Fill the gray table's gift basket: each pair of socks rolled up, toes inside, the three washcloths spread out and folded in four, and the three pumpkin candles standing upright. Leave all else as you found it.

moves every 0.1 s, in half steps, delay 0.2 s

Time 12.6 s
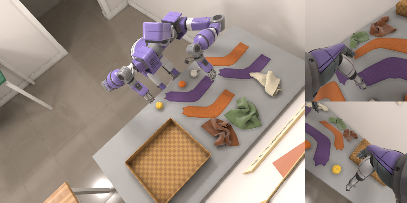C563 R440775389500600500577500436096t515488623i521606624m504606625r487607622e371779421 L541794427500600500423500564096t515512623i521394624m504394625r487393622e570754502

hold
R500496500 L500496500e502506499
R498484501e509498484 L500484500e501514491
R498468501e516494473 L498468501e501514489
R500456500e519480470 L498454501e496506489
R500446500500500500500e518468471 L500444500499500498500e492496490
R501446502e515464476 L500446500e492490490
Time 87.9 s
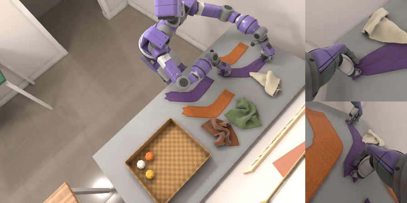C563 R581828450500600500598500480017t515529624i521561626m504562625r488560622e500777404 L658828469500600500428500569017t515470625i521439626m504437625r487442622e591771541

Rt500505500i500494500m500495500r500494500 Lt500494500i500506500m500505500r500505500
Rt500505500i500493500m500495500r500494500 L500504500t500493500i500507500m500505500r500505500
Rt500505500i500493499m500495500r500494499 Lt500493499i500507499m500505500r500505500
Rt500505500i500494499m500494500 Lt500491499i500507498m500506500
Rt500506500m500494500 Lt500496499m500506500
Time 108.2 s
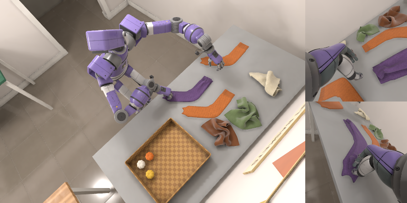C563 R470827411500600500599500485006t515536625i521556626m504557626r487556622e397781357 L560798444500600500425500566047t515484624i521422625m504422625r487422622e500761521

R500502500t500505500i500493499m500494500r500494499
Rt500506500m500494500
Rt500507499
Rm501498499r500499500
Rt502514495i499491497m501496498
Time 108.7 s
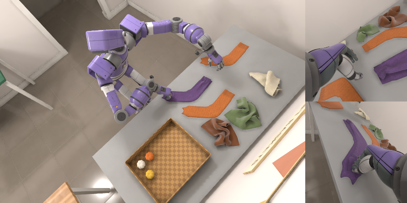C563 R470827411500600500599500484000t515540626i522549625m503548626r487548621e397781357 L560798444500600500425500566047t515484624i521422625m504422625r487422622e500761521

Rt503524490i498485494m501493496
Rt504531485i497481491m501491495
hold
hold
hold
hold
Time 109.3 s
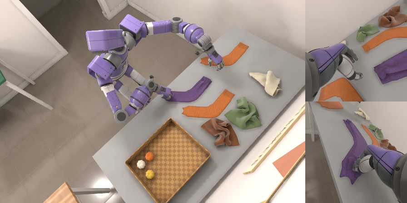C563 R470827411500600500599500485000t515544625i521550626m506546626r487547621e397781357 L560798444500600500425500566047t515484624i521422625m504422625r487422622e500761521

Rt503526487i498482492m498493495r500501500
Rt502513493i499492496m498501498r500505501
Rt501497498i500506500m499510501r500511501
Rt501490501i500510501m500511501r500511500
Rt501490501i500511500m500510500
Rm500506500
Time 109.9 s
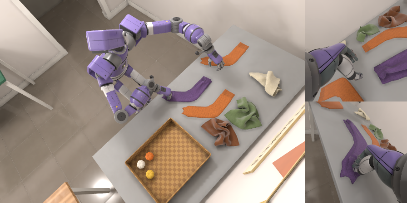C563 R470827411500600500599500484000t514543623i521553625m504552625r487555622e397781357 L560798444500600500425500566047t515484624i521422625m504422625r487422622e500761521

R500502500i500504499
Rr500501500
R500498500t500495500i499506499m500506500r500506500
R500494500t500489500i499513499m500513500r500510500
R500490500t500485500i500517499m501518500r501511500
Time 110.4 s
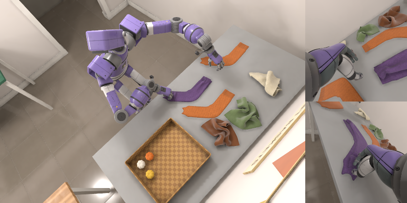C563 R470827411500600500599500484012t515534624i521562625m504560625r487560622e397781357 L560798444500600500425500566047t515484624i521422625m504422625r487422622e500761521

R500486500t500484500i500514501m500516500r500515500
R499488498i501507501m500509500r500512500
R496492499499500496500
R494496500500500494500i500499500
R494500502
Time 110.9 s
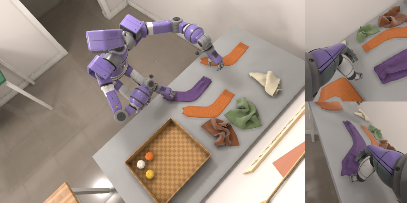C563 R470824411500600500599500485051t515515624i521581625m504580625r487579622e397780357 L560798444500600500425500566047t515484624i521422625m504422625r487422622e500761521

R494500502501500496500
R494500502498500494500
R494500502498500494500
R494500500499500496500
R494500500501500496500
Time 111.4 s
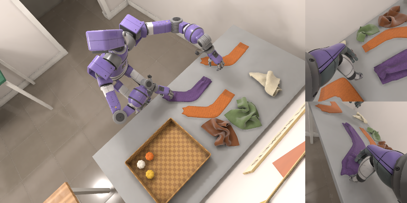C563 R469824411505600499599495485052t515513624i521580625m504581625r487581622e394781356 L560798444500600500425500566047t515484624i521422625m504422625r487422622e500761521

R494500500501500496500
R494502502499500496500
hold
hold
R500504500
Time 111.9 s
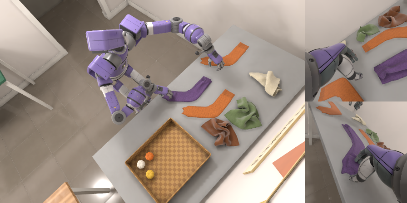C563 R467824411509600499598491485052t515513624i521580625m504581625r487581622e392782356 L560798444500600500425500566047t515484624i521422625m504422625r487422622e500761521

R500508500
R500512500
R500512500
R500510500
R500506500
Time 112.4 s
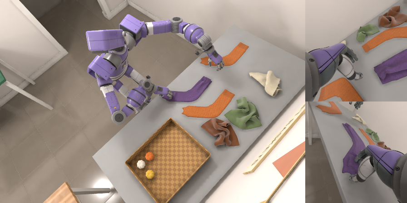C563 R467826411508600498598491484052t515513624i521580625m504581625r487581622e392783356 L560798444500600500425500566047t515484624i521422625m504422625r487422622e500761521

hold
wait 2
R500504500
R500506500
R500506500
hold
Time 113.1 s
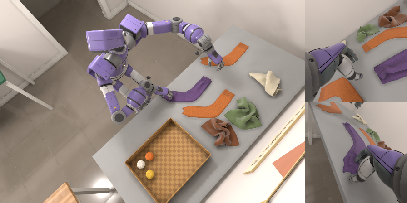C563 R467827411509600499598491485052t515513624i521580625m504581625r487581622e391784357 L560798444500600500425500566047t515484624i521422625m504422625r487422622e500761521

R500504500
hold
R500502500
Rt500500501
Rt500499501
R500504500
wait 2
R502506499t500501500i500498500m500498500r500498500
R506506498t500503499m500499500r500494500
R508506497t501513499i500493500m500497500
R508506497t501519497i500491499m500496499
R508504497t502525495i500487498m500493499r500497500
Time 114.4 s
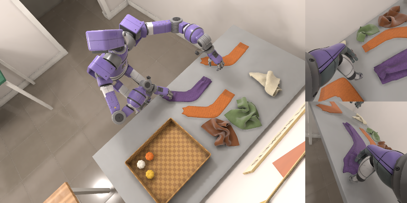C563 R468827412508600499598492485052t515513625i521579625m504579625r487578622e392784357 L560798444500600500425500566047t515484624i521422625m504422625r487422622e500761521

R506504500t502520495i500488498m500491499r500495500
R506500500t501515496i500489498m500491499r500494500
R506500498t500508498i500492499m500493499r500493500
R506500498t498486505i500504502m500500501r500497500
R506502498t498487506i500502503m500499502r500495500
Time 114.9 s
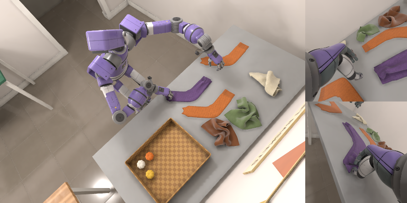C563 R470828411508600499598491485009t517542619i521563623m504569624r487570622e392784357 L560798444500600500425500566047t515484624i521422625m504422625r487422622e500761521

R506502500m500498502
R506502500t500501501i500498501m500497501r500495500
R506504498i500498500m500495500r500496500
R508504497t500505500i500496500m500495500r500495500
R508504499t500504500m500495500r500496500
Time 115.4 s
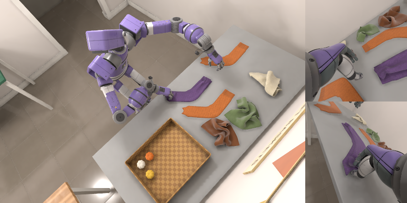C563 R471827411509600499598491484017t515531624i521561625m504565625r487563622e393784357 L560798444500600500425500566047t515484624i521422625m504422625r487422622e500761521

R506504500t500504500i500496500m500495500r500495500
R506504498t500505500i500496500m500495500r500495500
R506504498t500505500m500495500r500495500
Rt500506500i500496501m500495500r500494500
Rt500508499i500496500m500495500r500494500
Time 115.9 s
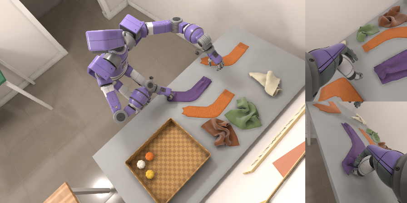C563 R473827411509600499598491484004t515536625i521554625m504557625r487556622e394784358 L560798444500600500425500566047t515484624i521422625m504422625r487422622e500761521

R500506500t500507499i500494499m500494500r500494500
Rt500504498i500494498m500494499
Rt500512496i500494498m500497498
Rt501523492i499488495m501495497
Rt503533486i498483492m501492495
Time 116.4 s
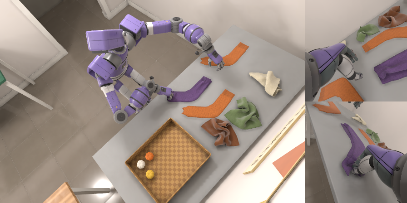C563 R474827410509600498598491484001t515535626i521551626m504552626r487547622e395784358 L560798444500600500425500566047t515484624i521422625m504422625r487422622e500761521

Rt503536484i498481491m501491495
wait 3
R500502500501500504500
R502498499502498506500
R506494500501498510500
R508486499503500516500
R512482498503500522500
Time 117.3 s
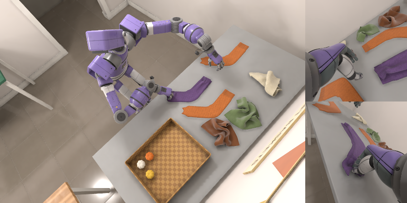C563 R474827411507600499599493485000t515538626i520552626m504553626r487547622e395783358 L560798444500600500425500566047t515484624i521422625m504422625r487422622e500761521

R516480499504500524500
R516486499503500528500
R518488496504500530500
R518490496505500532500e551472512
R520490497505500532500
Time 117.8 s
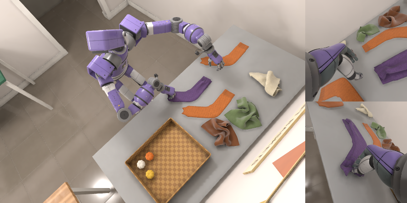C563 R476823410488599502598512485000t515538626i520552626m504552625r487547622e405779359 L560798444500600500425500566047t515484624i521422625m504422625r487422622e500761521

R520492497505500532500
R520496497506500530500
R520500497506500530500
R520504497504500530500
R520506497504500530500
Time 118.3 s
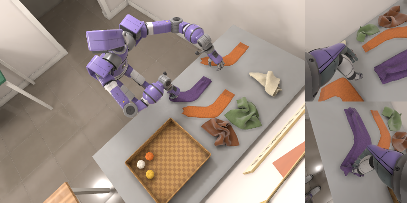C563 R480821410460591507590540486000t515538626i520552626m504552625r487547622e417773364 L560798444500600500425500566047t515484624i521422625m504422625r487422622e500761521

R522506497504500530500
R518504496503500528500
R514504497504500524500
R510504499501500516500
R508504499501500510500
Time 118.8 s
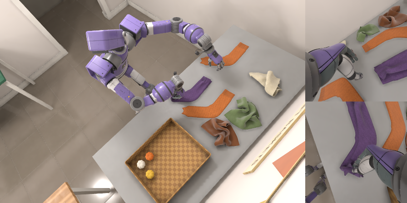C563 R484822409437577510576564489000t515538625i520552626m504552625r487547622e429771373 L560798444500600500425500566047t515484624i521422625m504422625r487422622e500761521

hold
R502500499
hold
hold
hold
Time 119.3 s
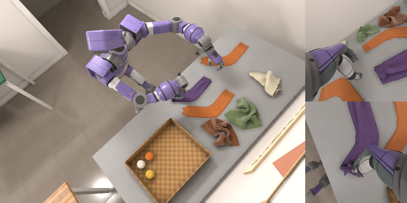C563 R486822409430571511570571490000t515538625i520552626m504552625r487547622e433770377 L560798444500600500425500566047t515484624i521422625m504422625r487422622e500761521

R502502499501500502500
R504502499
R508504497499500503500
R509506497499500503500
R512508498499500504500
R514510497499500504500
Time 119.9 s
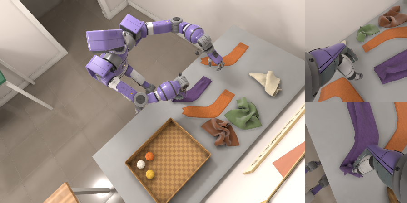C563 R487823409429570511569572489000t515538625i520552626m504552625r487547622e434770378 L560798444500600500425500566047t515484624i521422625m504422625r487422622e500761521

R514510497499500504500
R512510498
R508508499501500502500
R504506499
hold
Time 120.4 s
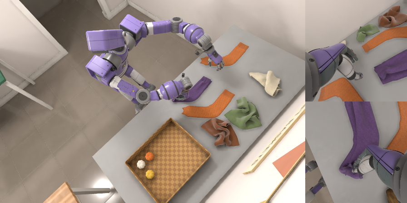C563 R490825408427567511566574489000t515538625i520552626m504552625r487547622e437769383 L560798444500600500425500566047t515484624i521422625m504422625r487422622e500761521

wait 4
Ri499480491
Rt503528488i499484493m500494497r500503500
Rt501512495i500497498m500502499r500508500
Rt500496499i499509500m500509500r500511500
Rt500491499i499514501m500510500r500513500
